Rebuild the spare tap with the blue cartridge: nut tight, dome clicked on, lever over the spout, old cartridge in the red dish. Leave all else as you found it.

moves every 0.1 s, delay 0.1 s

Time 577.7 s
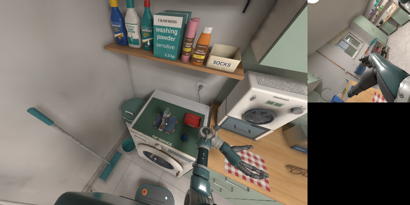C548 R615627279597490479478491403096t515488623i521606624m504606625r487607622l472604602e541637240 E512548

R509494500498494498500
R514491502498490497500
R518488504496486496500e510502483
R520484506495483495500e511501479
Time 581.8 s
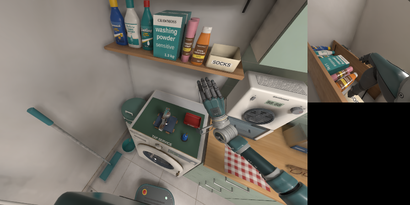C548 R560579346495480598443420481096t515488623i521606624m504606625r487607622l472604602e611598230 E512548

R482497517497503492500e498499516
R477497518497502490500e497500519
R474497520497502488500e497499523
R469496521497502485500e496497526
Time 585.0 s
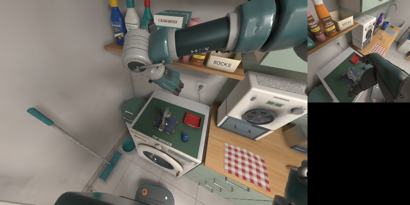C548 R512566339490584554599516493096t515488623i521606624m504606625r487607622l472604602e564502288 E512548

R507490495498500490500e493492496
R503495497499500494500
R500498498
hold
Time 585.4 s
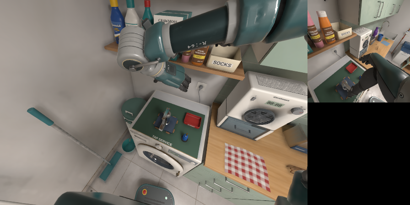C548 R517562337503586551600500493096t515488623i521606624m504606625r487607622l472604602e561498286 E512548

hold
hold
R498504499e500505500
R498510499e500512500
R499516499e500518500
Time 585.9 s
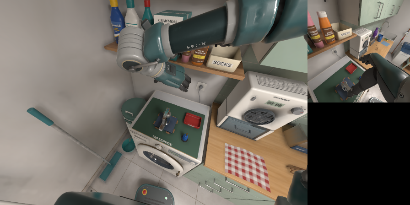C548 R517562337503586551600500493096t515488623i521606624m504606625r487607622l472604602e561498286 E512548

R499521499e501521501
R499525499e500523502
R498525499e500523502
R498523499e500523502
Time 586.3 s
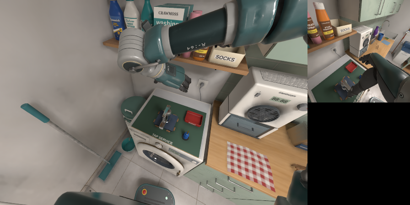C548 R517563337503586551600500493096t515488623i521606624m504606625r487607622l472604602e561499286 E512548

R498519498e500521500
R499520498e500521500
R499519499e500521500
R499520499e500521501
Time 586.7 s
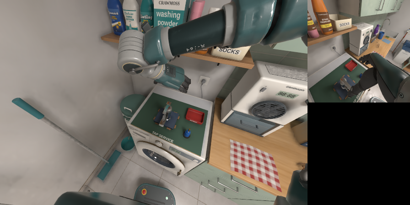C548 R517563336503586551600500493096t515488623i521606624m504606625r487607622l472604602e561499287 E512548

R498520499e500521501
R498520499e500521501
R498519499e500521500
R499519499e500521500
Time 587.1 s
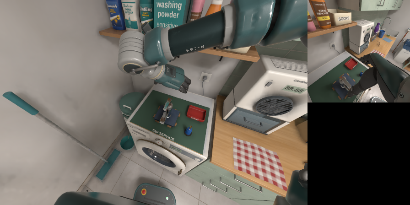C548 R517563337503586551600500493096t515488623i521606624m504606625r487607622l472604602e561499287 E512548

R499519499e500521500
R499520499e500521501
R498520499e500521501
R498517499e500520499
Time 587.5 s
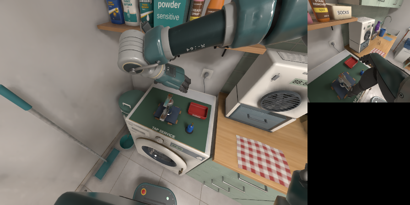C548 R517563337503586551600500493096t515488623i521606624m504606625r487607622l472604602e561499287 E512548

R498512499e501517498
R499506499e501510499
hold
hold
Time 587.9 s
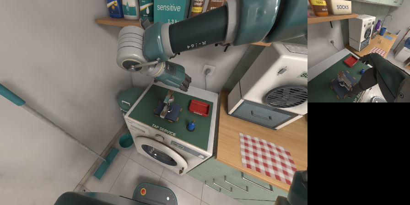C548 R517561337503586551600500493096t515488623i521606624m504606625r487607622l472604602e561498286 E512548

hold
hold
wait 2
Ri501500500r500489501l500498501
Ri502500500m501500500r500458494l502476507
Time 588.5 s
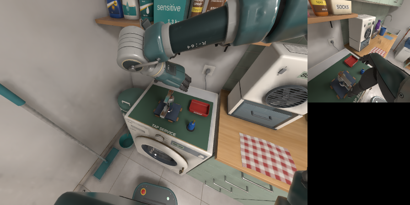C548 R517562337503586551600500493096t515488623i521606624m504606625r487607622l472604602e561498286 E512548

Ri502500500m502500500r502437467l506446496
Rm502500500r503451448l507440468
Rl504464455
Rl501490466
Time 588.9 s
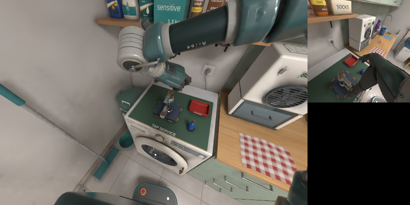C548 R517562337503586551600500493096t515488623i523606624m506606625r489542589l477548596e561498286 E512548

Rl500500487
Ri500498501r500501495l501501494
R499505503500502500500t500506501i500491501m500494500
R501513509500505500500t500511501i500486501m500488500
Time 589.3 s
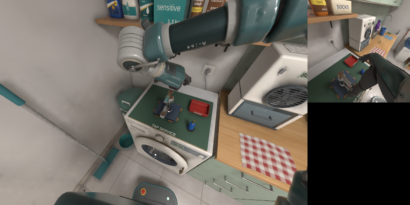C548 R517562337503586551600500493096t515488623i523605624m506606625r490539569l479538562e561498286 E512548

R503524517499509500500t500512501i501488500m500488500
R504532523499512500500t500513500i501490500m500488500
R504537527500514500500t500512500i500489500m500488500
R505539528500514501500t500513500i500489500m500488500
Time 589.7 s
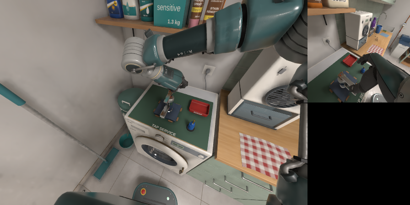C548 R519571344509587549598500481074t515502624i524589626m506592625r490540566l479539560e557505293 E512548

R505537526499514501500t500502500i500501500m500499500
R505533523499513500500t501517499i499494500m500493499r500500498l500500499
R504526518500509500500t500501500i500497500m500497500r499500500l499500500
R503519513500505500500t500502500m500495500r500500501l500500501e498525510
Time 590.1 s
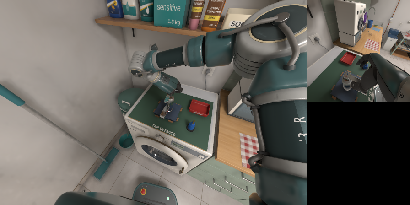C548 R522587355519587545592500461054t515514624i524582626m506583625r490540566l479539559e550518301 E512548

R502511506t500513498i500492499m500492499r500500499l500500499e503520507
R501505502t499500500i500500499m500498500r500501500l501500500
R500500499501500500500t500496500i500502500
Rr500500501l500500501
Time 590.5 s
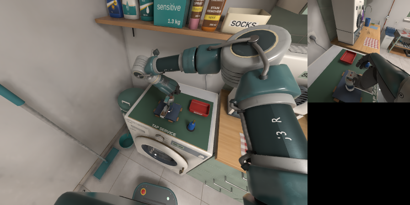C548 R523593359521588544590500456036t515524624i523574625m506575625r490540565l479539559e550525304 E512548

Rt500497500
R500504502m500501500
R501510505
R502515507
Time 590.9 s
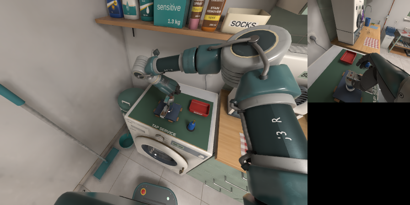C548 R523594360521587544590501456047t515516624i524578625m506577625r490540566l478539560e550525304 E512548

R503517507e503518505
R503516506
R503513505
R501507503
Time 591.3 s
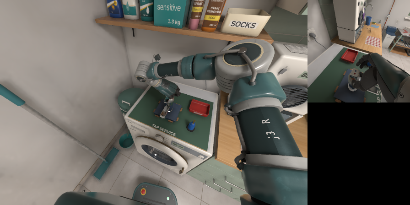C548 R525601363521587544590501456047t515516624i524578625m506578625r490540566l478539560e550531306 E512548

R499502500
hold
Rt500503500i500496500m500497500
Rt500509500i500491500m500491500
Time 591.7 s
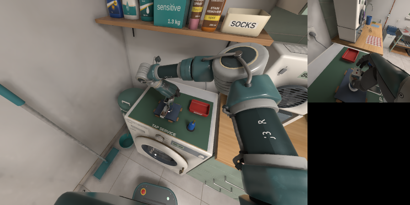C548 R525603364521587544590501456047t515516624i524578625m506578625r490540566l478539560e550533306 E512548

Rt500512500i500488500m500488500
Rt500511500i500489500m500489500
Rt500503500i500494500m500495500
Rt500499500i500498500m500499500
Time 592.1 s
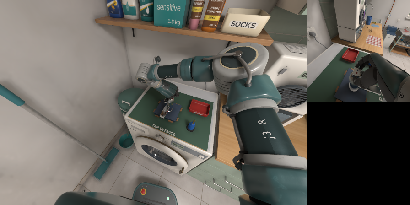C548 R525603364521587544590501456026t515526624i524567626m506567626r490540566l478539560e550533306 E512548

R499500500t501509497i499495498m500496498r500500498l500500498
Rt502518495i499491497m500492497r500500497l501500497
Rt502522493i498489496m500490496r500500497
Rr500500497l501501497
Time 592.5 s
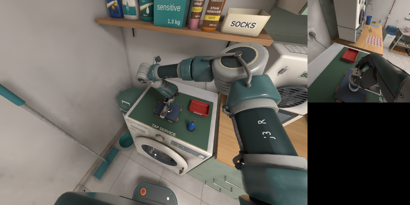C548 R525603364521587544590501456023t515527624i524565625m506566625r490540564l479539558e550533307 E512548

Rt502522494i498488497m499489496r500500497
Rr500500497l501500498
Rr500500497l500500498
hold
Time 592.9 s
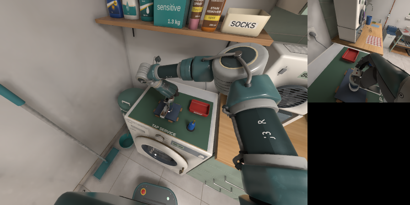C548 R525603364521587544590501456023t515528624i523565626m506566625r490540561l479540555e550533307 E512548

Rt502521493i499487496r500501497l500500498
R499498499
R499493499l500501498
R499488499r499501499
R499485499
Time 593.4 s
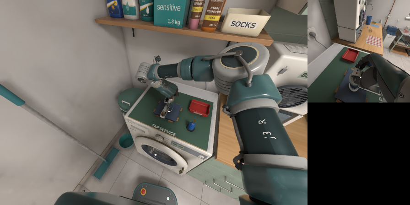C548 R525602364521587544590501456023t514528624i524565626m506566625r490541557l479540552e550532306 E512548

R498486499
R494487500501499500500t503521493i498488496r500501499l500501499
R487488500502497500500e496501501
R475491500502495500500e490512505
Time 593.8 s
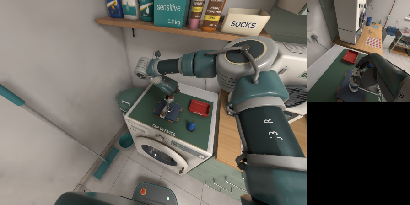C548 R524596364520587545590501457023t514528624i524565626m506566625r490542557l478541551e550529305 E512548

R465499501503493500500e486522507
R462516503504490499500e484535509
R464532502505488499500e488544508
R467541501505488500500e489551506
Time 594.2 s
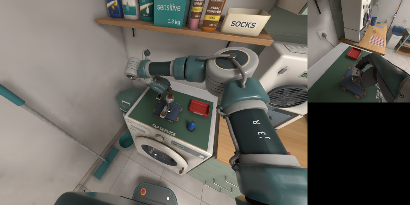C548 R511596366516585550594502467023t515527624i524565625m506565625r490542556l478542550e546538308 E512548

R470543501505489500500
R471543501505489500500
R470543501505489500500e485557496
R471543500505489500500e489566492
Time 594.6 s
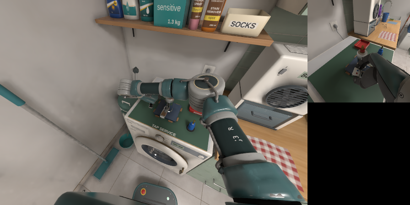C548 R498615367507581558599503483023t515527624i524565625m506565625r490542556l478542550e539555309 E512548

R475543500505491500500e485549490
R476535501504491500500e483534490
R480530500503492500500e486527491
R487523500502495500500
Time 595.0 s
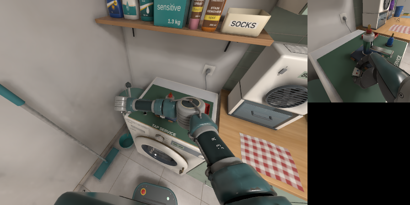C548 R486633368499577563600504498023t515527624i524565625m506565625r490542556l478542550e532577306 E512548

R494517500502498500500
R498513499501499500500
R500511498e498510496
R500505499e499508497
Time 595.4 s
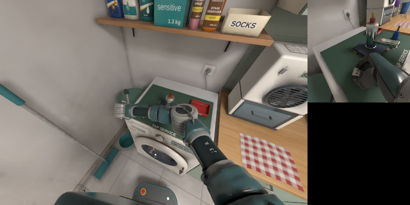C548 R482641369496576565600503503023t515527624i524565625m506565625r490542556l478542550e529583303 E512548

hold
hold
hold
hold
R501500499
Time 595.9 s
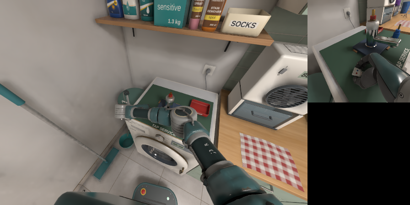C548 R482643369496576565600503503023t515527624i524565625m506565625r490542556l478542550e529585303 E512548

R502500499
R502500499
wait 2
Rt502516496i499492498m500493498r500501500
Rt500505499i500498499m500498499r500501500
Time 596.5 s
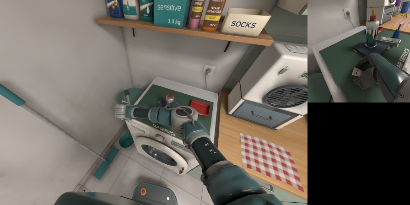C548 R483643369496576565600503503023t515527624i524565625m506565625r490542556l478542550e529585303 E512548

Rt500499500i500501500m500501500r500499500
Rt500499500i500501500r500499500
Rt500499500i500502500m500502500
Rt500499500i500503500m500503500
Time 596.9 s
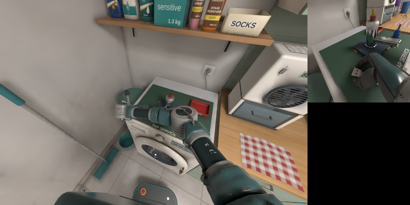C548 R483643369496576565600503503027t515524625i524566625m506566625r490542556l478542550e529585303 E512548

Rt500495500i500507500m500507500r500500502l500499501
Rt500490499i500510500m500510500r500499504l501497503
Rt500492500r500497504l501498505
Rt500496500r500499506
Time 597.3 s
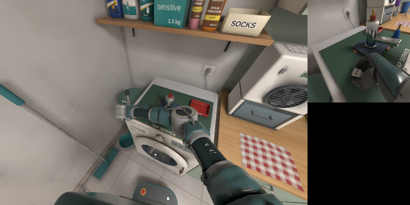C548 R483643369496576565600503503039t515519624i524573625m506573625r490541558l478540552e529585303 E512548

Rm500502500l500501504
Rt500501500r500501503l500500503
Rr500500502
Rr500500502l500500502
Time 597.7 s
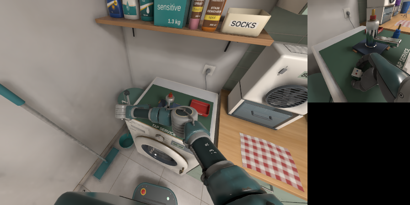C548 R483643369496576565600503503047t515515624i524577625m506578625r490540564l478539558e529585303 E512548

R500498499
R500491499
R500484498
R500480497
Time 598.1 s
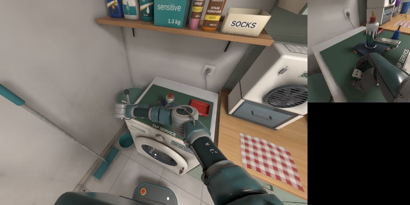C548 R483640369496576565600503503047t515516624i524577625m506578625r490540566l478540559e530584303 E512548

R500478496
R500475495
R500475495
R501478496
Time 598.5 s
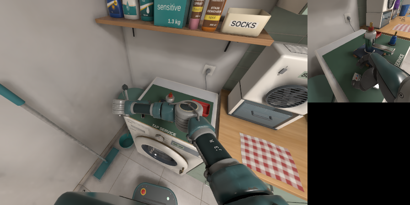C548 R483630367496576565600503503047t515516624i524577625m506578625r490540566l478540559e532579305 E512548

R500484496
hold
R500498498
hold
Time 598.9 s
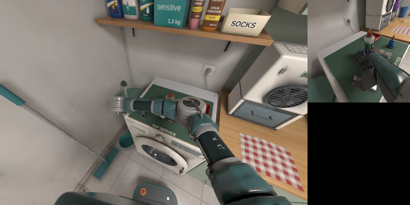C548 R483625366496576565600503503047t515516624i524577625m506578625r490540566l478540559e534576306 E512548

hold
Ri500501500
Rt500496501i499505501m500494498
Rt500488501i497515501m499482487
Rt500479500i494522500m499471469
Rt500478498i494521497m500474456
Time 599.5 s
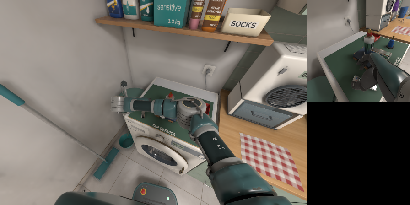C548 R483625366496576565600503503054t515508626i522589627m505563616r490540566l478540559e534576306 E512548

Rt500484498i495512497m501486466
hold
Rt500497499m501500495
hold
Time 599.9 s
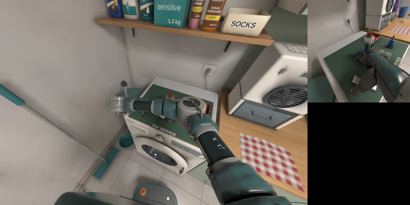C548 R483625366496576565600503503071t515488623i516605624m506543576r490540566l478540559e534576306 E512548

Rm500500499
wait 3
R506492498t500509502i499497501
R512483497499501500500t500515502i499492502
R520475495498502500500t500516501i500488501
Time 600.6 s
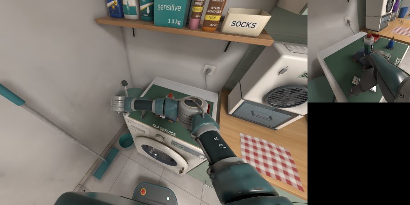C548 R485623366496576565600503503066t515493624i515604624m506543574r490540566l478540559e535575307 E512548

R525469493498503499500t500511500i500488500e523478505
R529465493498503499500t500510500i500490500e525472505
R530464492497503499500t500513500i500488500e528468503
R533467492496504499500t500507500i500488500e528465501
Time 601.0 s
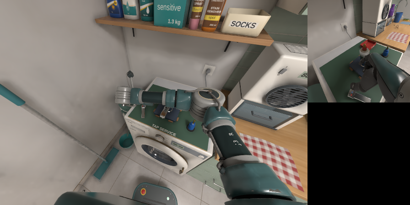C548 R496609363499578562600503499042t515509625i515588625m506543574r490540566l478540559e545566309 E512548

R536471491497504499500t500504500i500489500e530462499
R540479490497503500500t500502500i500495500
R542486490497503500500i500497500e533460491
R539493491497503499500t500503500e527454489
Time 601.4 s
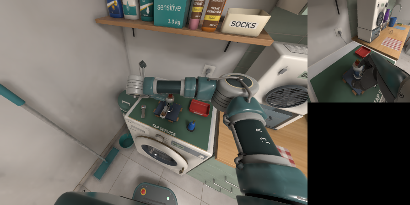C548 R512599359502581559600502494029t515516625i515576625m506543574r490540566l478540559e559552308 E512548

R533497492498503499500t500504499i500494499e520464489
R523503495498502499500t500502500i500499500e513480492
R514504500i500501500e507491496
R506504501
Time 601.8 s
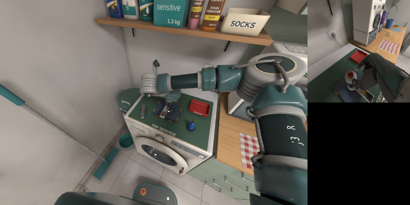C548 R525598357504582557600501491024t515519624i515573625m506543574r490540566l478540559e568537303 E512548

hold
hold
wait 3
R497499499
hold
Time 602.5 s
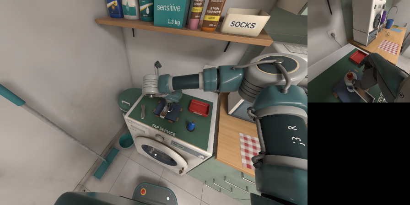C548 R526599357505582556600501491025t515519625i515575625m506543574r490540566l478540559e569537303 E512548

hold
hold
R499506504
R499512509
